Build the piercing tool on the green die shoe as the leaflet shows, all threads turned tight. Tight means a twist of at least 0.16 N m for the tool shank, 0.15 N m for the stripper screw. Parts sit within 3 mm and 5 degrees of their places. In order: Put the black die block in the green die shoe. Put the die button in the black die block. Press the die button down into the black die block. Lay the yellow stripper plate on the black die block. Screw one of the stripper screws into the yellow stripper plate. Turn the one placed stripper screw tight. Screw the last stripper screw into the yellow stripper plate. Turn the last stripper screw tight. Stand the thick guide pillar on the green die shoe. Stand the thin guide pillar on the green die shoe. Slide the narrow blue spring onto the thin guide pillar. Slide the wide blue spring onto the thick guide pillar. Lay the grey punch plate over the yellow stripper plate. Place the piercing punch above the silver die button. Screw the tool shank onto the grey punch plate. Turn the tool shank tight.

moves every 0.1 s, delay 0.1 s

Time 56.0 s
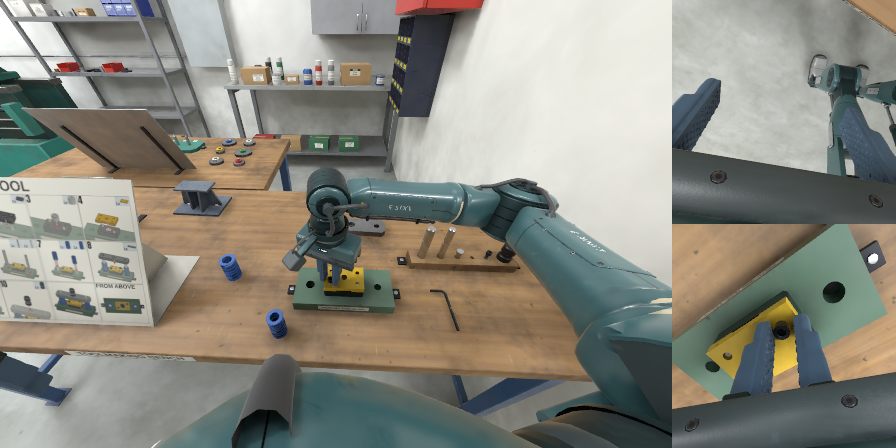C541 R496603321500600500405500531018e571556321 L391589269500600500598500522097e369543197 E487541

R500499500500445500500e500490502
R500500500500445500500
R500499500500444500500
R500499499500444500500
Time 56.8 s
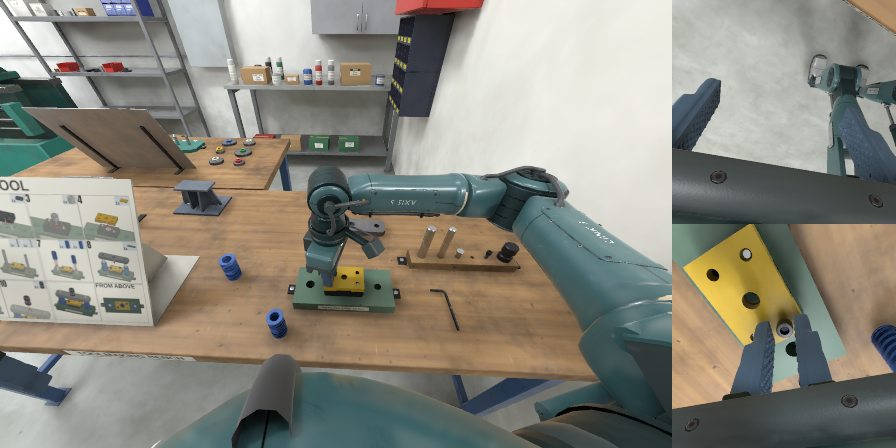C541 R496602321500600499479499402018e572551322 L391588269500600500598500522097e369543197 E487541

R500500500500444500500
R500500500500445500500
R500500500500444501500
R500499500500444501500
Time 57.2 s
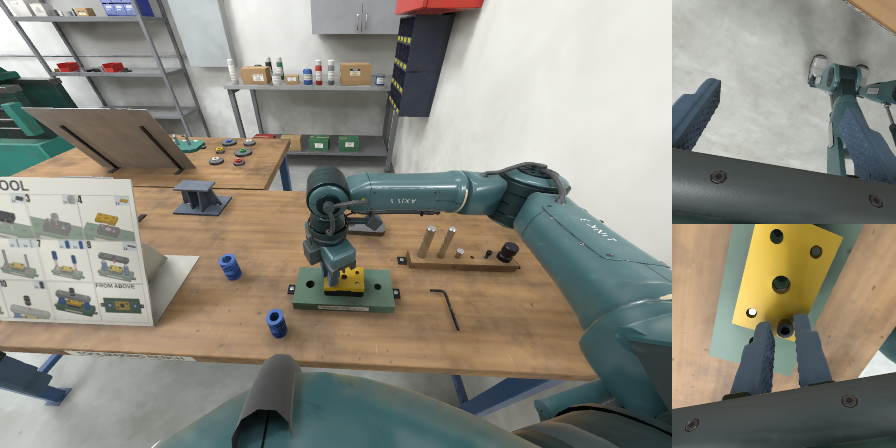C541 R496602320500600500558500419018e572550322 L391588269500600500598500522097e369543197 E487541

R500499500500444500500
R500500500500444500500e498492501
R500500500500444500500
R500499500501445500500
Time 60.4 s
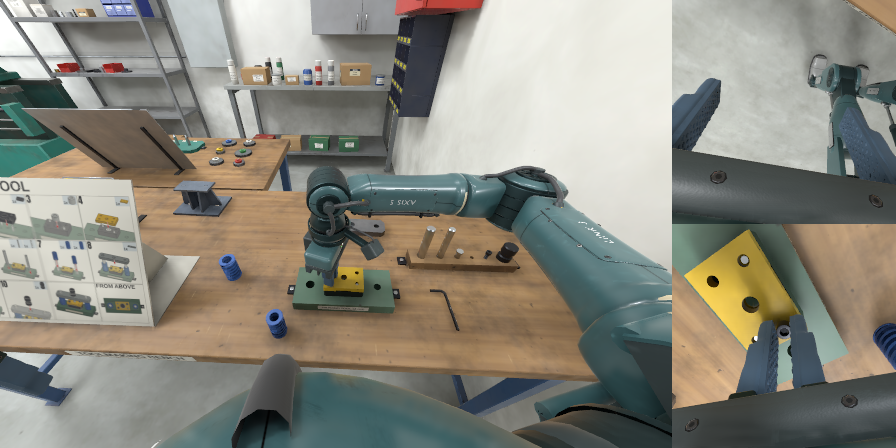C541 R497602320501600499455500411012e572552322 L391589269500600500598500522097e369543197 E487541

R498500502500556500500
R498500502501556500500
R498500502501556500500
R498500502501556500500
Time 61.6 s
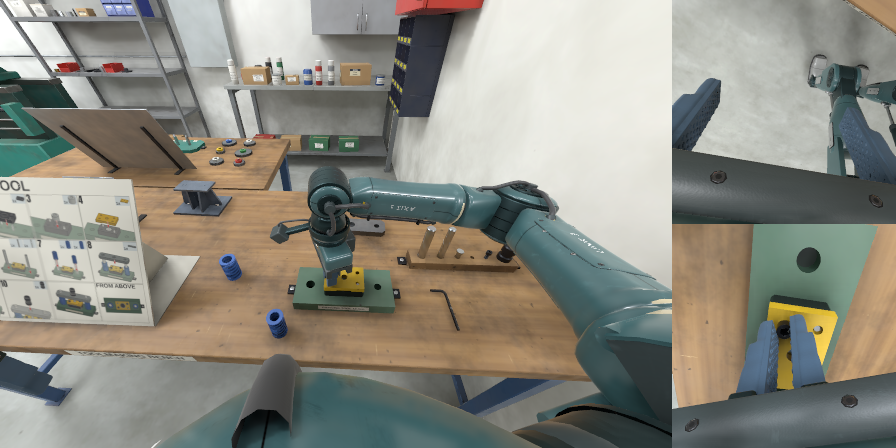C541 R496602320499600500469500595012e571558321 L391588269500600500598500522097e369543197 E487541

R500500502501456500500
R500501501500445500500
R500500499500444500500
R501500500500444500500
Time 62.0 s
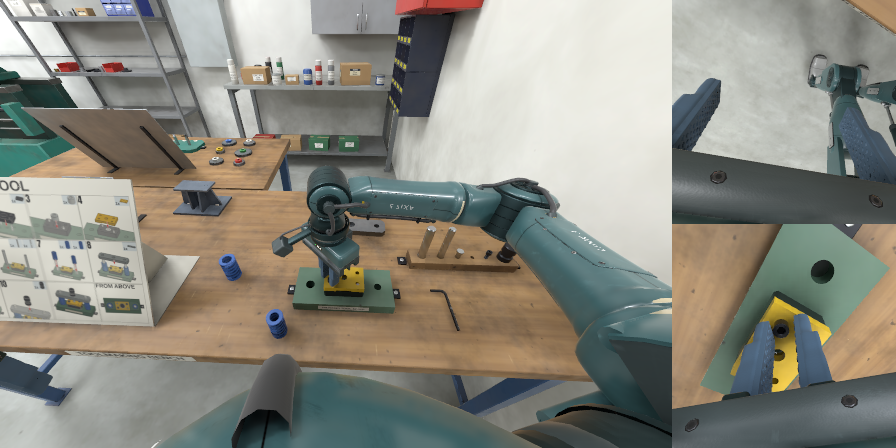C541 R496602321499600500426500567018e571556321 L391589269500600500598500522097e369543197 E487541

R500500500500444500500
R500500500500444500500
R500500500500444500500
R500500500500444500500
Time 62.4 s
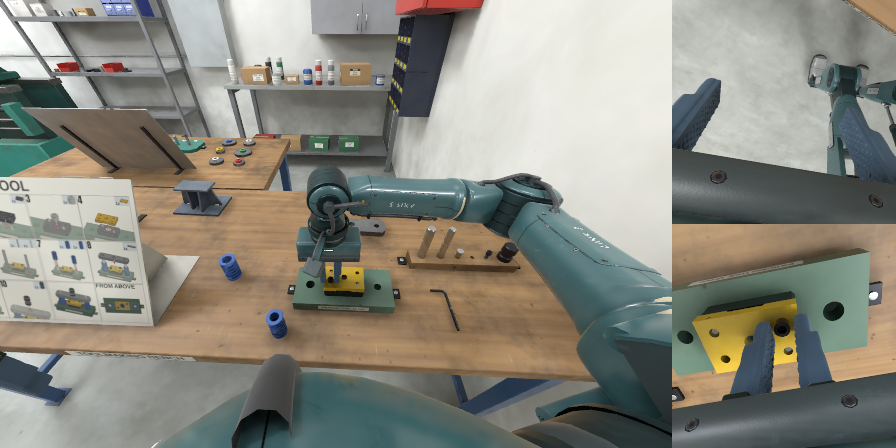C541 R496602321500600500400500490018e571554321 L391589269500600500598500522097e369543197 E487541

R500500500500445501500
R500500500500445501500
R500500500500444500500e501492501
R500500500500444500500
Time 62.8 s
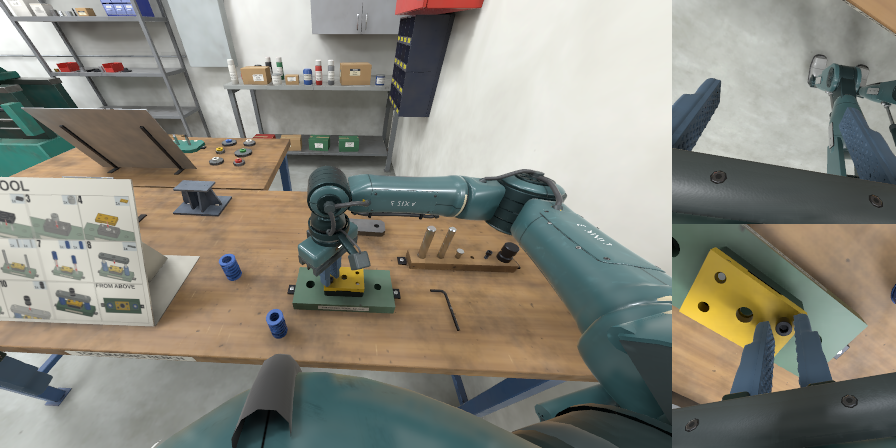C541 R496602321499600500440499420018e572553321 L391589269500600500598500522097e369543197 E487541

R500500500500444501500
R500500500500444500500
R500500500501444500500
R500500500501444500500
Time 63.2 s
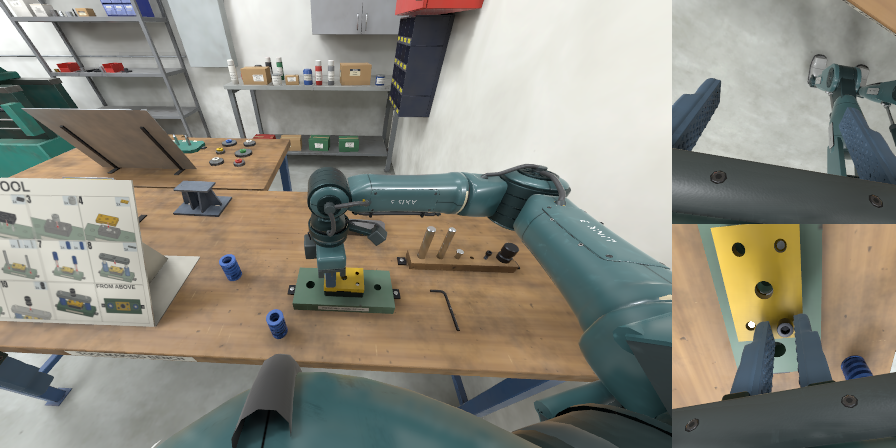C541 R496603321500600499520499402018e572550322 L391589269500600500598500522097e369543197 E487541

R500500500500445500500
R500499500500445500500
R500500500500444500500
R500500500500444500500
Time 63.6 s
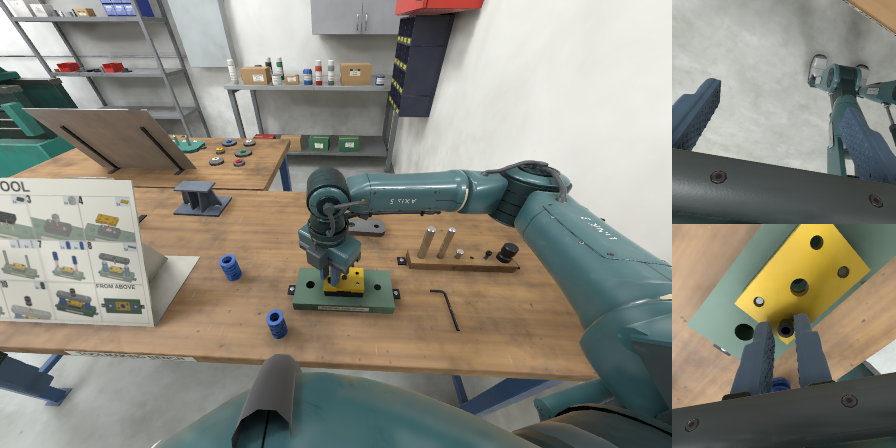C541 R496603321500600500586500449018e572549322 L391589269500600500598500522097e369543197 E487541

R500500500500444500500
R500500500500445500500
R500500500500444500500
R500500500500444500500
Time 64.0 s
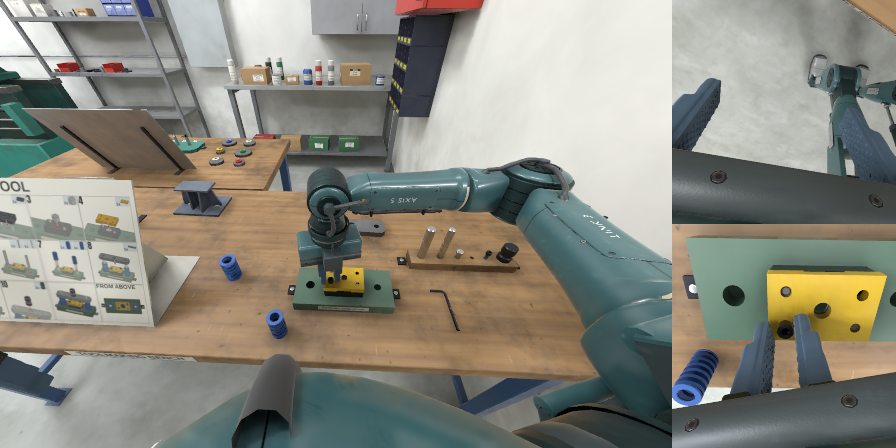C541 R496603321500600500596500530018e572548322 L391589269500600500598500522097e369543197 E487541

R500500500500444500500
R500500500500444500500
R500500500500448500482
R500500500500467500500
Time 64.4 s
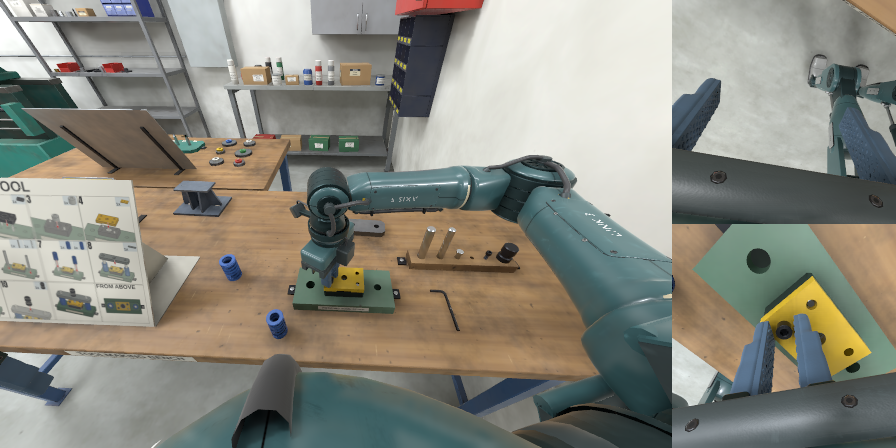C541 R496603321500600500542500591018e572547322 L391589269500600500598500522097e369543197 E487541

R500500500500488500500
R500500501500498500500
hold
hold
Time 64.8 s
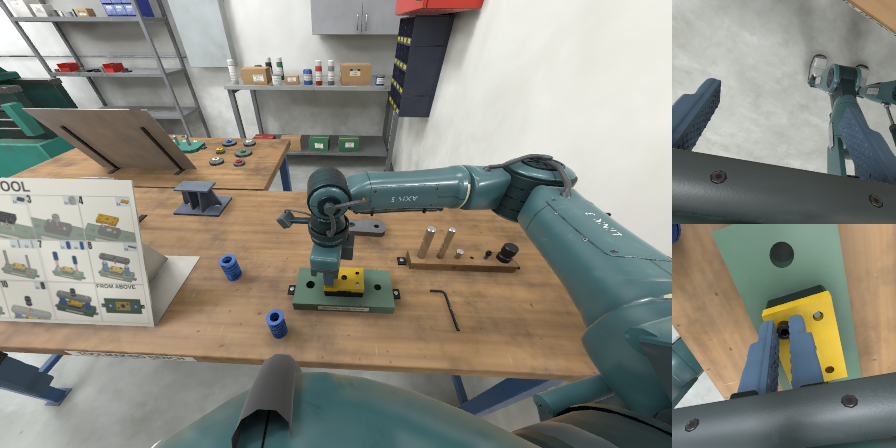C541 R496603320500600500513500599011e572547322 L391589269500600500598500522097e369543197 E487541

R500500501500524500500e501498500
R500500501500547500500
R500500501500555500500
R500500500500555500500
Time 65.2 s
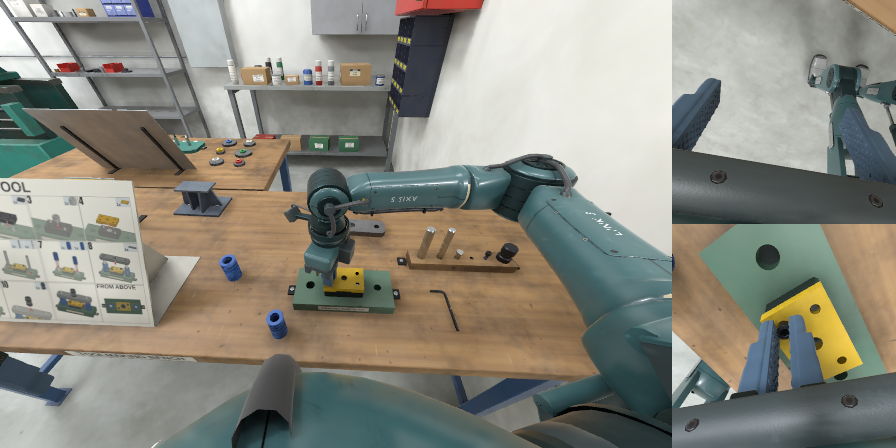C541 R496603320500600500546500589011e572547322 L391589269500600500598500522097e369543197 E487541

R500500500500555500500
R500500500499556500500
R500500500499556500500
R499500499500556500500
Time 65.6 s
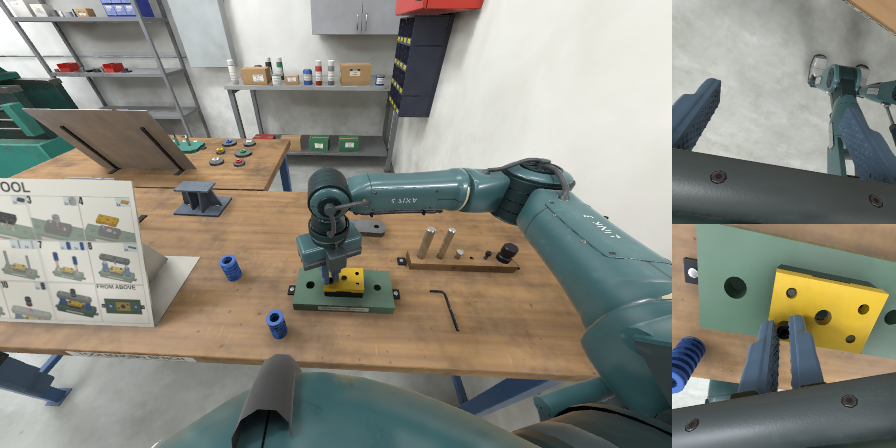C541 R496603321500600500596500526011e572548322 L391589269500600500598500522097e369543197 E487541

R499500499500555500500e500501500
R499500499499555500500
R498500499499556500500
R498500500500556500500
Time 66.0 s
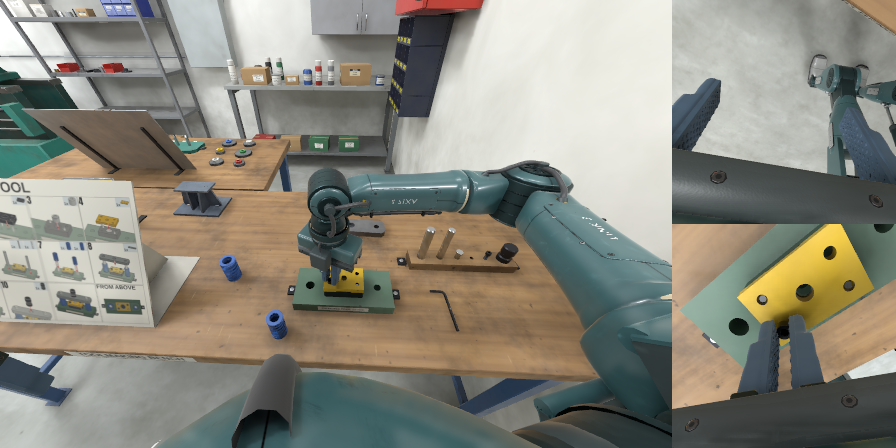C541 R497603321500600500584500446011e572549322 L391589269500600500598500522097e369543197 E487541

R498500500500556500500
R498500500500556501500
R497500500500555501500
R497500501500555500500
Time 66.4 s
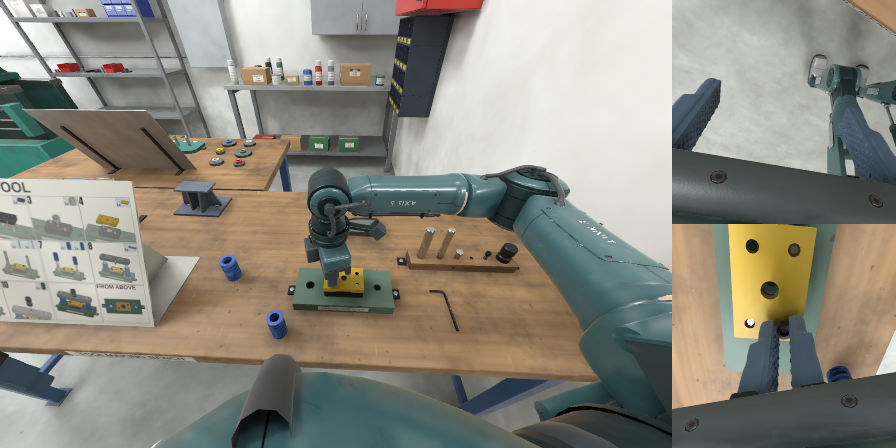C541 R497603320500600499516499401011e572551322 L391589269500600500598500522097e369543197 E487541

R497500501500556500500e500502500
R497500501501556501500
R497501502501556501500
R498501502501556500500
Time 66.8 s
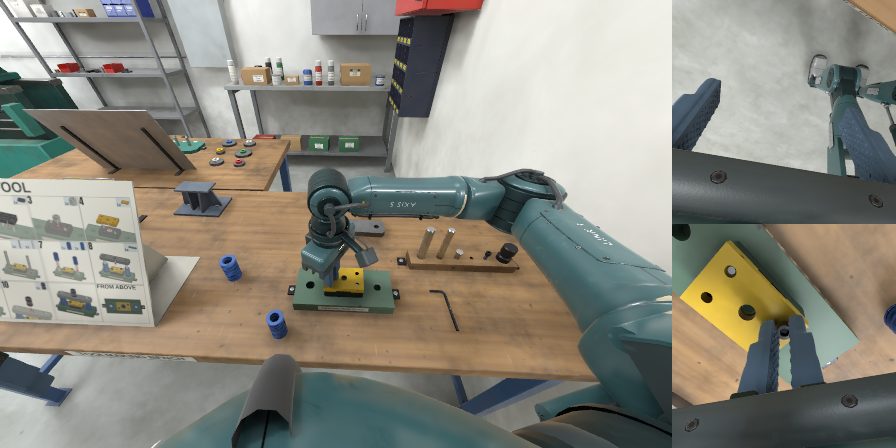C541 R497603320500600499438500421011e572553321 L391589269500600500598500522097e369543197 E487541

R498501502501556500500
R498501502501556500500
R498501503500556500500
R499501503500556500500
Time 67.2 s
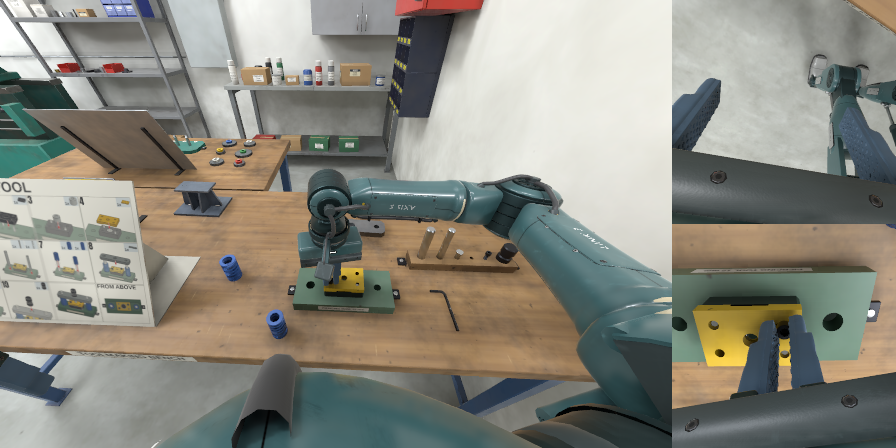C541 R496603320500600499400500494011e572555321 L391589269500600500598500522097e369543197 E487541

R499501503501556500500e500502500
R499501503501556500500
R500501502501556500500
R500501502501552499506
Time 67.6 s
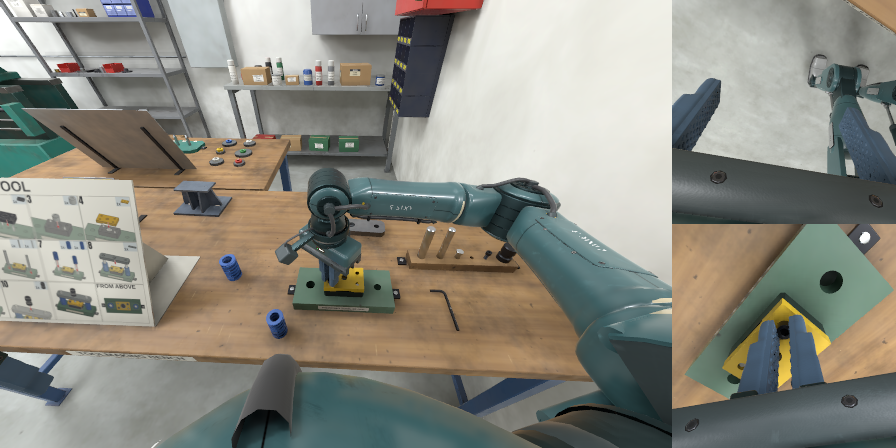C541 R496603320499600499428500570011e571557321 L391589269500600500598500522097e369543197 E487541

R500501502500533499500
R500501502500509500510
R500501502500480500507
R501500500500456500500
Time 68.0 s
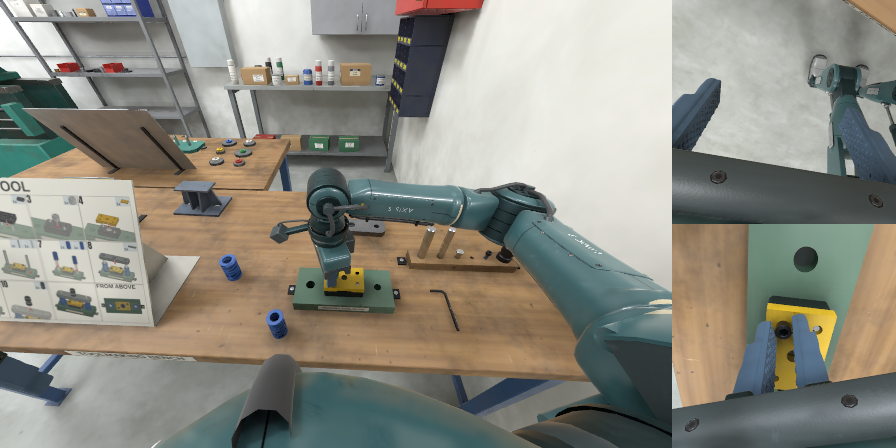C541 R496603321499600500469500595020e571558320 L391589269500600500598500522097e369543197 E487541

R500499499501446500500
R500500500501444501500
R500500500500444500500
R500500500500444500500
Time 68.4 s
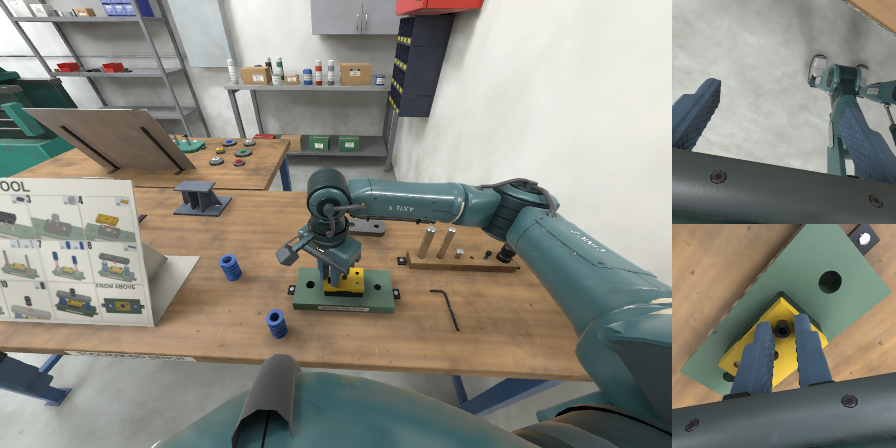C541 R496603321499600500414499550018e572556321 L391589269500600500598500522097e369543197 E487541

R499500500500444500500
R500500500500444500500
R500500500500444500500
R500500500500445501500
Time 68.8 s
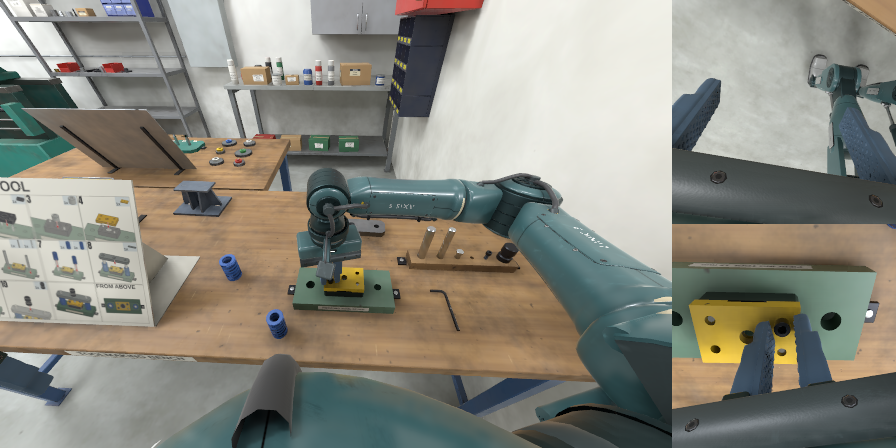C541 R496603320500600500405500469018e571554321 L391589269500600500598500522097e369543197 E487541

R500500500500444501500
R500500500500444500500
R500500500500445500500e501493501
R500500500500444500500
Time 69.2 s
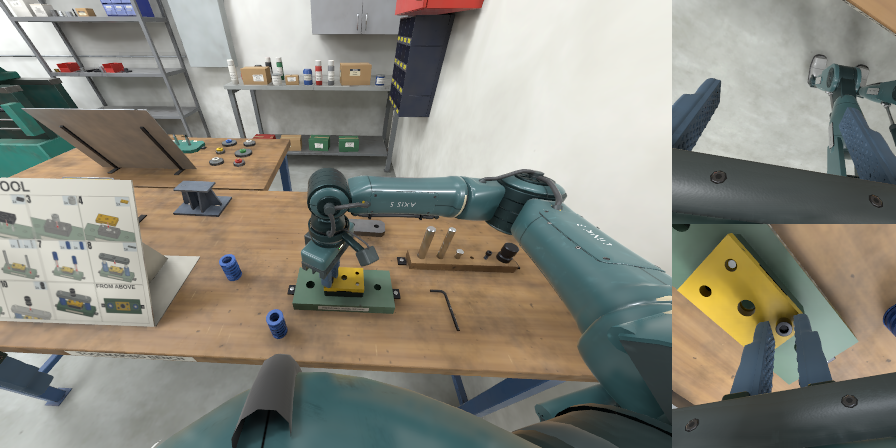C541 R496603321500600500459499409018e572553321 L391589269500600500598500522097e369543197 E487541

R500500500501444500500
R500500500500444500500
R500500500500444500500
R500500500500444501500
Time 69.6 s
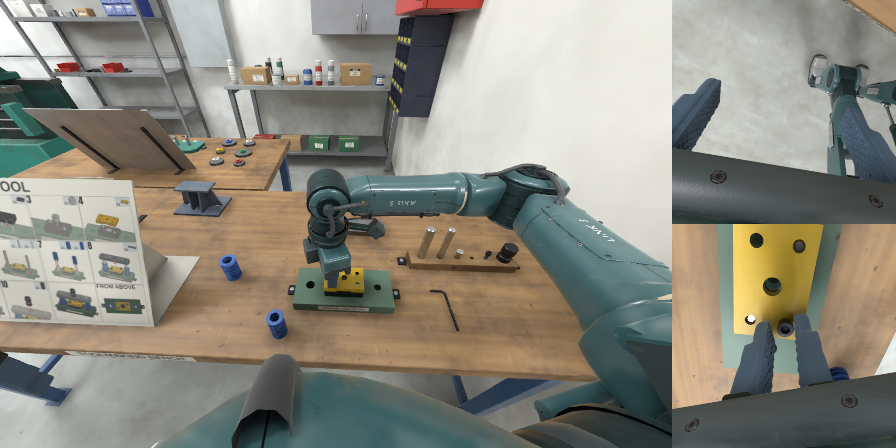C541 R496603321500600500540500408018e572550322 L391589269500600500598500522097e369543197 E487541

R500500500500445501500
R500500500500445500500
R500500500500444500500
R500500500500444500500
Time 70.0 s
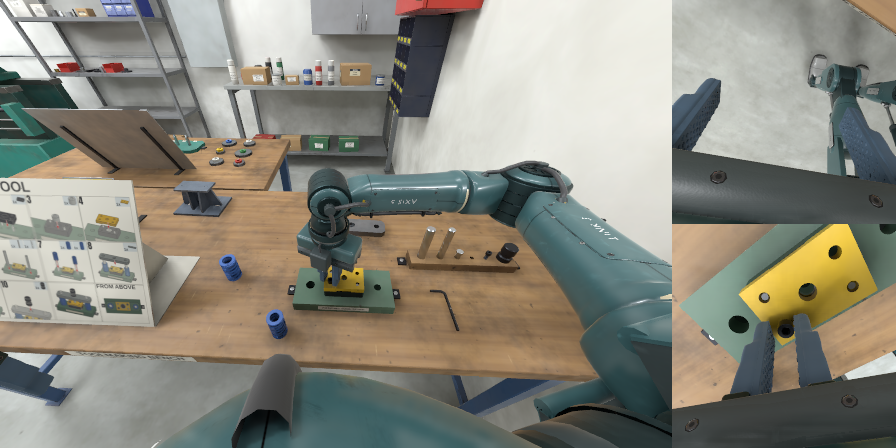C541 R496603320500600500595500468018e572549322 L391589269500600500598500522097e369543197 E487541

R500500500500444500500
R500500500500444500500
R500500500500444500500
R500500500501444500500e499492501
